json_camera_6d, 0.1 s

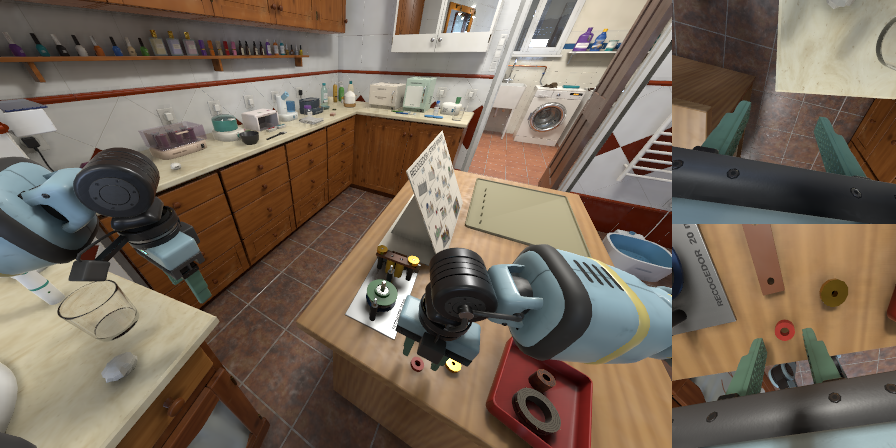R 158 242 414, 0 80 61, 87 30 -39, 40. L -268 112 409, 1 79 61, -87 -30 40, 69. Base. Head 9 37. Camera 488, 0 -80 -60
{"right": {"position": [0.158, 0.242, 0.414], "rotation": [0.492, -0.527, 0.693, 0.870, 0.301, -0.390], "gripper": 0.040}, "left": {"position": [-0.268, 0.112, 0.409], "rotation": [-0.498, 0.530, -0.686, -0.867, -0.300, 0.398], "gripper": 0.069}, "base": [0.000, 0.000, 0.000], "head": [0.152, 0.649]}

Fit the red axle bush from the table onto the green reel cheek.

{"right": {"position": [0.159, 0.260, 0.428], "rotation": [0.493, -0.527, 0.693, 0.870, 0.301, -0.391], "gripper": 0.040}, "left": {"position": [-0.268, 0.112, 0.409], "rotation": [-0.498, 0.530, -0.687, -0.867, -0.300, 0.398], "gripper": 0.069}, "base": [0.000, 0.000, 0.000], "head": [0.152, 0.649]}
